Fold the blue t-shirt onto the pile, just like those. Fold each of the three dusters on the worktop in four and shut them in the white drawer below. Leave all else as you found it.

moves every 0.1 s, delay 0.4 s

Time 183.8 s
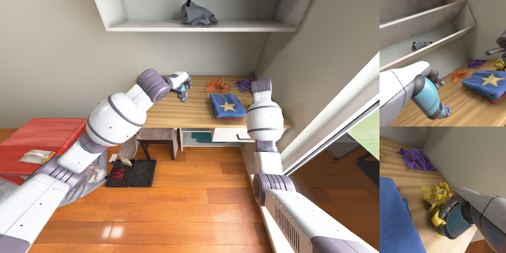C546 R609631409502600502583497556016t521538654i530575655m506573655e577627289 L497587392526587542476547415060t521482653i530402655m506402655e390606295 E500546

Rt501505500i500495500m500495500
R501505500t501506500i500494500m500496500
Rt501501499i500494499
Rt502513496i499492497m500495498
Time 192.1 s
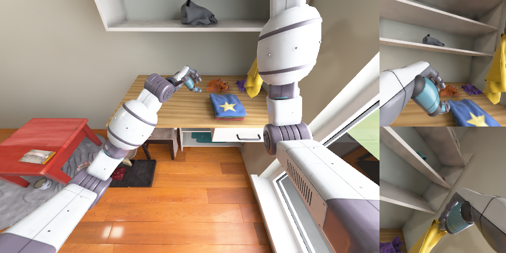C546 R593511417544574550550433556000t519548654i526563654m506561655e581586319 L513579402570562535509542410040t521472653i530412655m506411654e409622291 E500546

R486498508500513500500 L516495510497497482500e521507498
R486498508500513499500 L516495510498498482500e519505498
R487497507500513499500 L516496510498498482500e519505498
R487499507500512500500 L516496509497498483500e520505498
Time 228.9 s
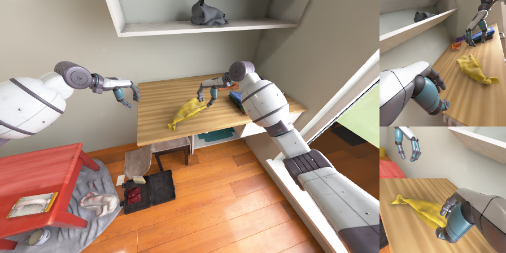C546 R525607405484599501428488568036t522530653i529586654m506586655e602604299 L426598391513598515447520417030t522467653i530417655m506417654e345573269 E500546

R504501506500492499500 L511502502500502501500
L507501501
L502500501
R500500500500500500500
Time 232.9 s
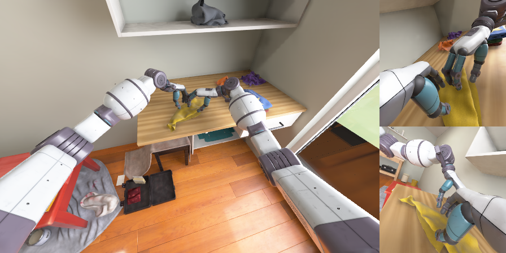C546 R510624413454589500414456527047t522524653i529592654m506592654e583610304 L488624421519598496450506414048t521476653i530408655m506408654e398589311 E500546

hold
hold
R499502500 L500502500
R498503500 L500504500
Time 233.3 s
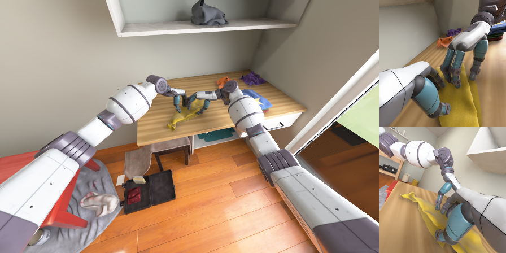C546 R510628413454589499414456527047t522524653i529592654m506592654e582611303 L488630421519598496450506414048t521476653i530408655m506408654e398592309 E500546

R498504500 L501505499
L501503499
L501502500
L500502501
Rt500498501
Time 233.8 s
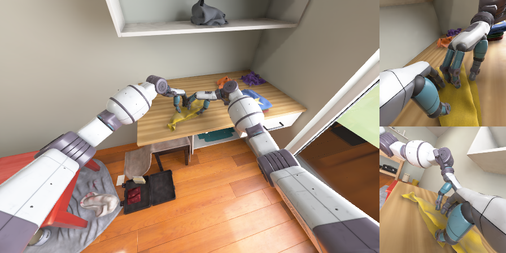C546 R509628413454589499414456527047t522524653i529592654m506592654e581611303 L488631421518598496450506414048t521476653i530408655m506408654e398593309 E500546

L500502500
hold
R499503500t499498500
hold
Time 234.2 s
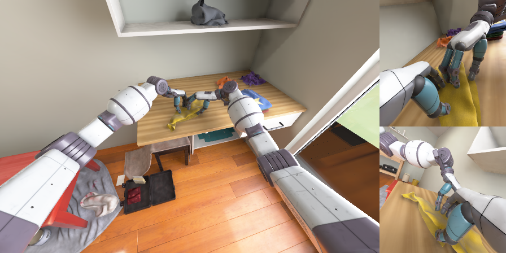C546 R509628413455589500414456527047t522525653i529592654m506592654e581611303 L488632421518598496450506414048t522476653i530408655m506408654e399593309 E500546

hold
R501503499500501500500t500498500
R504503496500502500500 L500503500
R506503493500503500500
R507503492499504500500t500496501
R508504491499504499500
R509505490499504499500t500495501
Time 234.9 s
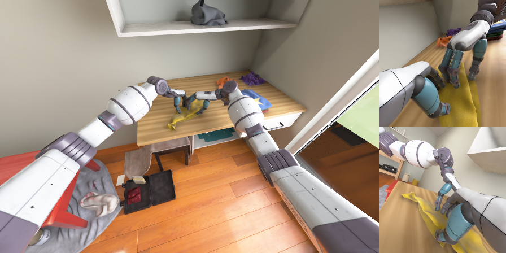C546 R509628413455589500414457527047t521525653i529592654m506592654e582611303 L488632421518598496450506414048t521476653i530408655m506408654e399593310 E500546

R510506489499505499500t500494501
R510506489499505499500t500492501
R511506489499505499500 Lt499501500
R511507488499505499500t501489501
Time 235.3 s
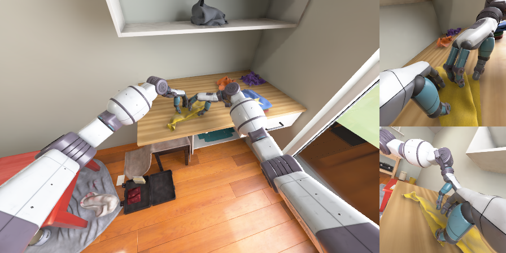C546 R512629410456590502415458531045t521527653i529592654m506592654e586615299 L488632421518598496450506414048t522476653i530408655m506408654e399593310 E500546

R511507488499505499500t501488501
R511508488499505499500t501487501
R511508489499505499500t500485501 L500503501
R510508490499504499500t500483501
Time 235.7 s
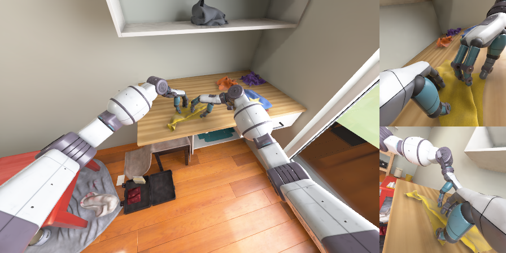C546 R516629406458591504417460538043t521529653i529592654m506592654e591618293 L488632421518598496450506414048t522476653i530408655m506408654e399593310 E500546

R510508491499504500500t500481501 Lt498502500
R508508492499503500500t499480501
R506508494499502499500t499480501 Lt499501500
R504508497t499479502
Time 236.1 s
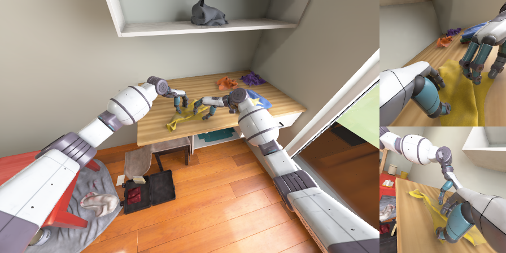C546 R520630401460591506419461544041t522531652i529592654m506592654e596622287 L489632421519598496450506414048t522476653i530408655m506408654e399593310 E500546

R502509499499501500500t499480502
Rt499480502
Rt499479501 Lt499500501
L500499501i500501500
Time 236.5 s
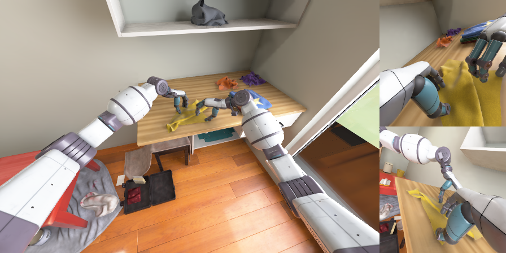C546 R522630398461592508421462548044t522528652i529592654m506592654e599623283 L488632421519598496450506414048t521477653i530408655m506408654e399593310 E500546

R501509499t499478501 L500494500t500492499i500506499m500503500
R502508499 L500489499t501484497i500511498m500506499
R502507499t499477501 L499485497t501500499i500499500m500501500
L498486495t500506501i500495501
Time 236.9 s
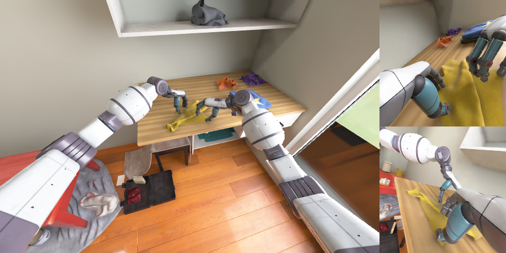C546 R523629398461592508421463549045t522526653i529592654m506592654e600623283 L488632421519598496450506414048t521476653i530408655m506408654e399593310 E500546

R501508499499500500500 L498490494500501500500
Rt499480500
hold
hold
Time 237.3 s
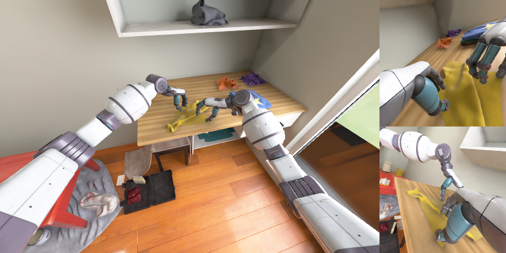C546 R523629398461592508421463549047t522524654i529592654m506592654e600623283 L488628420519598496450506414033t522466652i530415653m506412654e398592310 E500546

R501501501500500500500t499482499
L500501501
Rt499487499
Rt499494500
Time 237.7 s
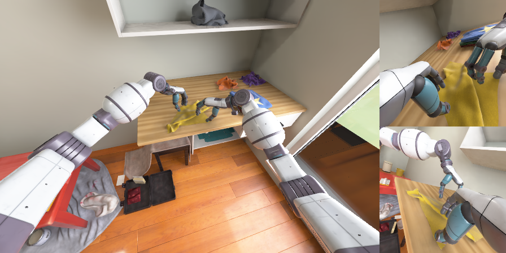C546 R523629398462592507421463549050t521522654i529592654m506592654e600623283 L488625418519598497449507414044t521474653i530410655m506410654e396591309 E500546

Rt499496500
Rt499499500
Rt499501500
R500505500499499500500t500503500 L499499495500501500500
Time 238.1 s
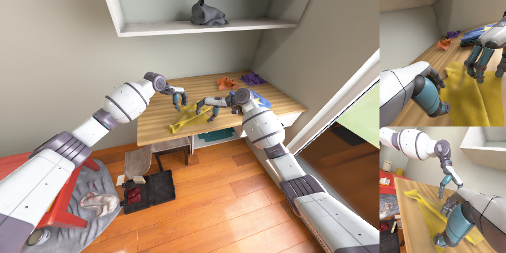C546 R523628398462592507421464549059t521512653i529592654m506592654e600622283 L487625418519598496449507414044t521474653i530410655m506410654e396591309 E500546

R500505499499499499500t500504500 L496497486500504500500
R499505499498498497500t499505500 L492495478501507501500
R499506499498497496500t499505501 L490495473501509501500
R499506499497496495500t500505501 L491495471500510500500
R500506498497496495500t500505500 L490496470500511500500
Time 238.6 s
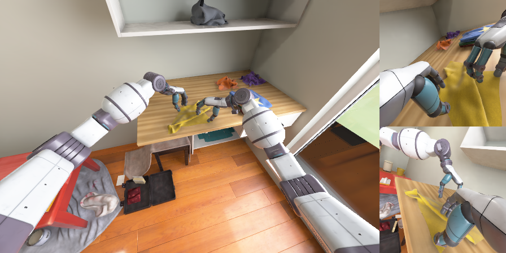C546 R523628398463593506420465549056t521515653i529592654m506592654e600622284 L487625416518598496448507415044t521474653i530410655m506410654e395591308 E500546

R499506499497496495500 L490496469500512501500
R499506498497496494500t500502500 L491498469500512501500
R498506499496496494500t501501500 L491499470499512500500e482496488
R499506499496496494500 L492499472499513500500
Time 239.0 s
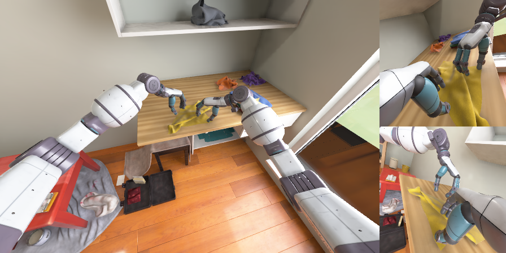C546 R524629397469595502416472547050t521522654i529592654m506592654e601619286 L484622405517598496437507422045t521474653i530410655m506410654e387592303 E500546

R499506499496496494500 L493499474500513501500
R499506499496496494500t502498500 L494501476500512501500
R499505499497497495500t502496500 L495504479499509500500
R499504499498498497500t502495501 L495509482
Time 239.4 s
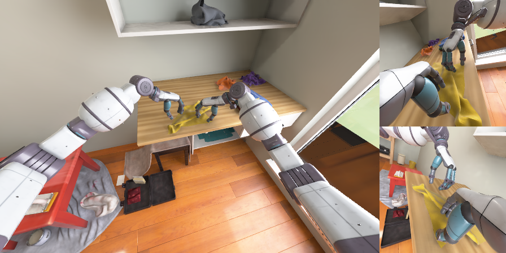C546 R524631396478597496412482543046t520526653i529592654m506592654e600616291 L479621392515599494425507434045t521474653i530410655m506410654e379592298 E500546

R500504498499498498500t502494501 L496513484499501500500
R500504499499498499500 L498516486
R501504499t502493501 L498519488
R501504499499499500500t502493501 L499519491
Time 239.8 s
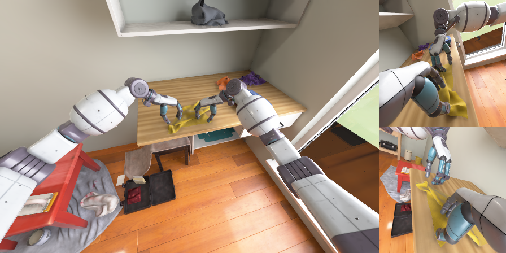C546 R524631396486599491408491539044t520527653i529592654m506592654e599612295 L477622382513599493416507446045t521474653i530410655m506410654e374591293 E500546

Rt502493501 L499514495
Rt502493501
Rt502493501
Rt502493501 L500501500
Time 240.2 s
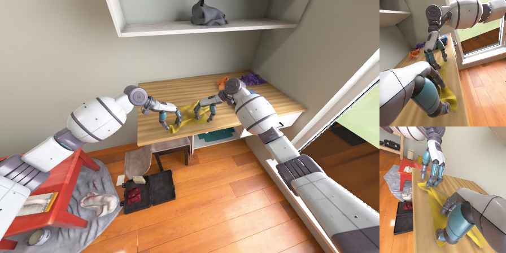C546 R524631395488599490407493537045t521526653i529592654m506592654e598611296 L476629376513599492416506446045t521474653i530410655m506410654e371594288 E500546

Rt502493501
Rt501493501
hold
Rt501493500 L501501501
hold
Rt500494500
hold
L500501500
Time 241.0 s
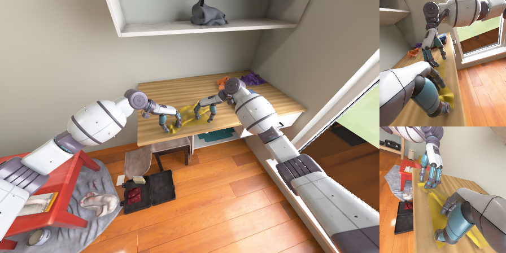C546 R524631395488599489407493536048t522524654i529592654m506592654e598610297 L476631376513599492416506446045t521474653i530410655m506409654e370595287 E500546

R501505500500500500500
R501505500500499499500 L500503500
R500505500499499498500t499495501 L501505500
R500504500499500498500t499500500i500499500m500499500 L501506500
R501504500t499505500i500497500m500498500 L501506500
Rt500509499i500495500m500497500
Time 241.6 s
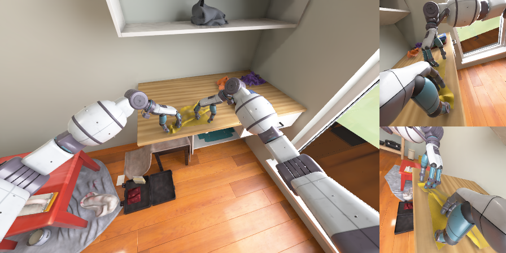C546 R524631395489599489407493537049t522523653i529592654m506592654e598610297 L476632376513599492416506446045t521474653i530410655m506409654e370595287 E500546

R501504500 L500505500
Rt500505500m500497500 Lt501499500
R500504501 Lm500500501
Rt499500500
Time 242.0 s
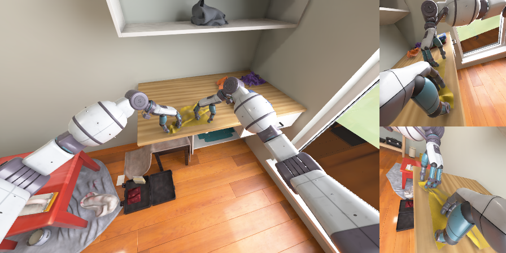C546 R524632395492599488407497536047t522523653i529591654m506591654e598610298 L476632376512599492416506446045t521475653i530410655m506410654e370596287 E500546

Rm500498500
Rt499499500
hold
Rt499500500i500499500 Lt501498500i500501500m500502500
R500505500t500508499i500494499m500497499 L501505501t500495500i500505500m500505500
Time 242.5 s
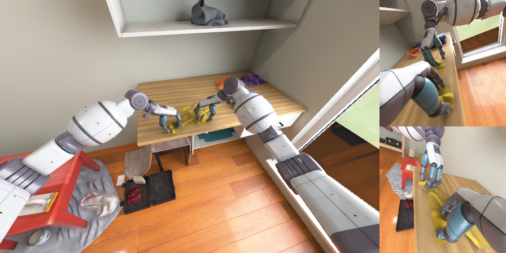C546 R524632395491599489407496536037t522530653i529587654m506588654e598610298 L476632376512599492416506446045t521475653i530410655m506410655e370596287 E500546

R499505501t501518496i500488497m500493498 Lm500506500
R498505501t502528492i500483495m500490497 L502505501t500495500i500505500m500506500
Rt502523493i500486496m500491498 Lt500495500i500505500m500506500
R499503501t501513496i500491498m500493499 L501504501t500495500i500505500m500505500
R499503501t500507498i500493499m500495500 L501505501t500495500i500505500m500505500
R499503501t500508497i500492498m500495500 L502505501t500495500i500505500m500505500
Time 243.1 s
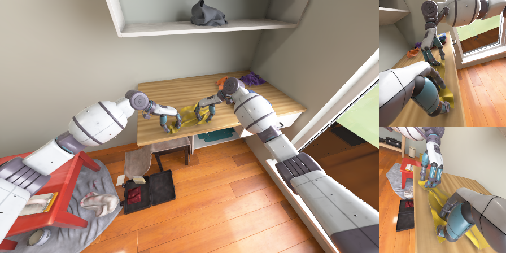C546 R523632396491599489407496536018t523541651i529577652m506582652e597610298 L476632376512599492416506446038t521472653i530414655m506414655e370596287 E500546

R499504501t501510497i500490498m500494500 Lt500495500i500505500m500505500
R499505501t501511496i500490497m500494499 L501505501t500494500i500505500m499500500
R499505501t501510496i500491497m500494499 Lt500494500i500505500m500499500
R499504501t501511496i499489496m500495500 Lt500494500i500505500
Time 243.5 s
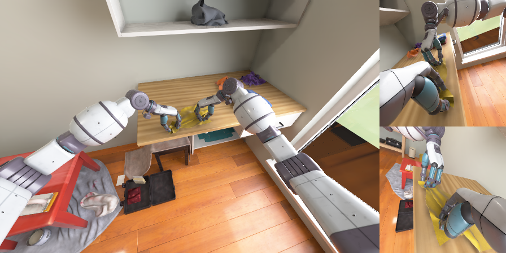C546 R523633396491599489407496536000t524553648i530571651m506575651e597610298 L477632376513599493416507446028t521468654i530420655m506419655e371596287 E500546

R499504501 L501505501t500493499i500506500
R499505501t502512496i499488496m500497500 Lt500493499i500506500
R499505501t502513495i500487495m500497500 L502504501t500494500i500506500
R499505501m500497500 L502504501t500495500i500506500
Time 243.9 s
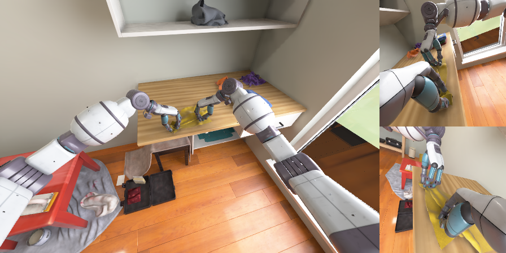C546 R522633396491599489407496536000t522556647i530568652m506568650e596610298 L477632377513599493416507446019t522462654i530427655m506420654e371596288 E500546

R499505501t503514495i500486495m500497500 Lt500495500i500506499
Rm500497500 L501505501t500494500i500505499
Rt502515494 Lt500493499
Rt502516493i500485494m500497500 Lt500492499
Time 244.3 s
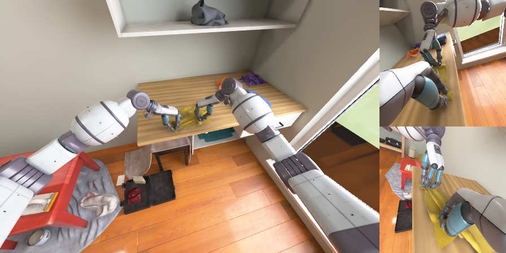C546 R521633396491599489407496536000t522556648i529568653m506566650e596610298 L478633377513599493416507446008t522455654i530434655m506421654e372596288 E500546

Lt500493498i500504499m500500501
Ri499485494m500497500 Lt501483494i499511496m500504499
Rm500497500 Lt503472489i499518492m500507498
Lt504469486i498522490m500508497
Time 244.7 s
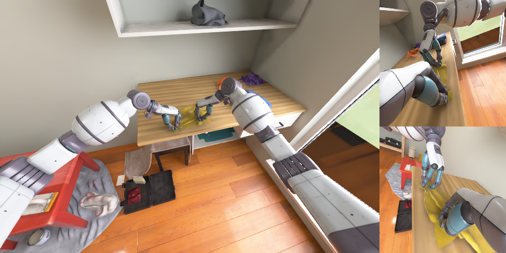C546 R521633396491599489407496536000t522556649i530568653m506565651e596610299 L478632377513599492416507446003t522452654i530437655m506421654e372596288 E500546

Rt502517493m501497499 Li496520491
Lt506479490i494514493
Li497516492
Ri499484493m500496499 L500503501
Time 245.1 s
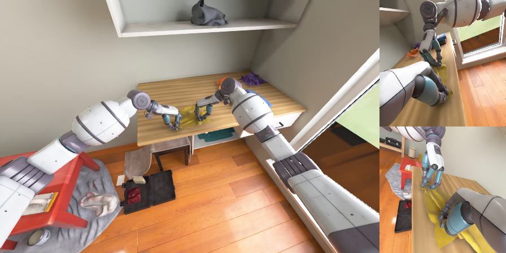C546 R521633396491599489407495536000t522555649i530567653m506564651e596610299 L478633377513599493416507446000t519444652i535441654m506424653e372597288 E500546

R500499502 L500496501500499501500
R500491503500499500500 L500488502500498502500
R500482505 L500480502500497503500t508482492i498514493
R500476505501499500500t502512495i500487495m500498499 L501475502500496503500t508488496i499510496m501503500
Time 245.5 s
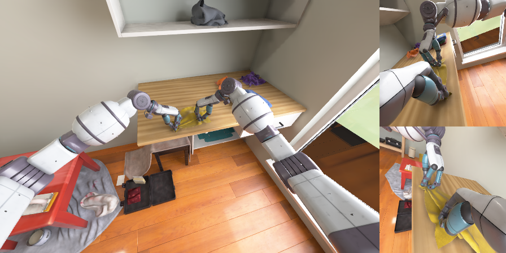C546 R521633396491599489407495536000t522556649i530568653m506564651e596610299 L478633377513599492416507446000t517440650i531443653m506424652e372597288 E500546

R500473506501499499500t501506498i501491497m500500501 L502472501500496503500t507495498i499505498m500501500
R500472506501499499500t501503500i501493498m500501501 L503471501501496503500t506495499m500501500
R500469507502499500500t501504499i500492497m500501501 L503469501501496503500
R501469507502499501500t502508497i499490496m500499499 L503468501501495504500
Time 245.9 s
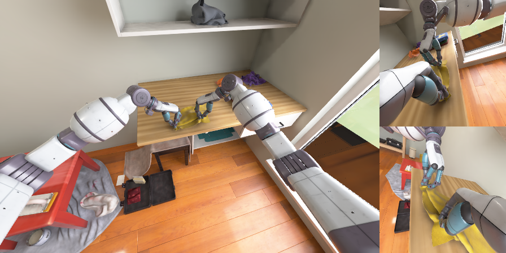C546 R521628397491599489406495535000t522556649i529568653m506563651e595608299 L478627377510599493418504443000t516440650i531444653m506424653e372594289 E500546

R502472506502498501500t500494503i500499501m500501502 L503471501501495503500t507491497i498508497m500503499
R501485503501499501500t500496503i500497501m500500502 L502484500501497502500t507494498i498506497m500502499
Ri500496500
Rt501504499i500494498m500498500
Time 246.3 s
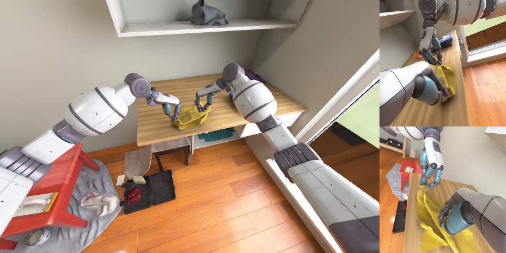C546 R521616400492599492406495534000t522555650i530568654m506564652e595603304 L479615378506600495421502438000t516440650i531442653m506423654e372590293 E500546

Rt502517494i499487495m500494498
R500500500
Rt501508497i500493497m500498499
R500501498500499500500t502504498i500496498m500502500
